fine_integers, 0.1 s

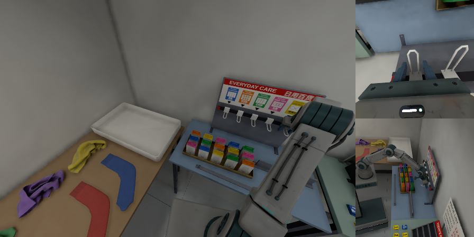R 647 -382 234, 33 -8 -94, 24 97 0, 42. Base. Camera 6 166 816, 72 14 -68, 20 -98 0
64749,-38174,23393,3409,27756,-624,4177,0,0,0

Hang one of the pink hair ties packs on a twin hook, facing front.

61973,-37516,26578,3427,27753,-630,4177,5,0,0
